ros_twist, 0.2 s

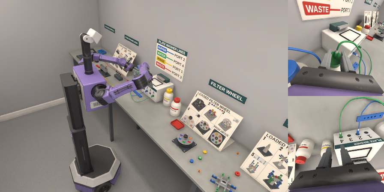R 562 -87 222, 38 4 -92, -11 99 0, 30. L 622 251 187, 64 -68 -37, -73 -69 0, 30. Base. Camera -255 -1339 1108, 43 71 -56, 87 -49 5

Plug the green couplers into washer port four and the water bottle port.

right_twist: {linear: {x: 0.000, y: 0.000, z: 0.000}, angular: {x: 0.00, y: 0.00, z: 0.00}}
right_gripper: {position: 0.030}
left_twist: {linear: {x: 0.000, y: 0.000, z: 0.000}, angular: {x: 0.00, y: 0.00, z: 0.00}}
left_gripper: {position: 0.030}
cmd_vel: {linear: {x: 0.000, y: 0.000}, angular: {z: 0.00}}
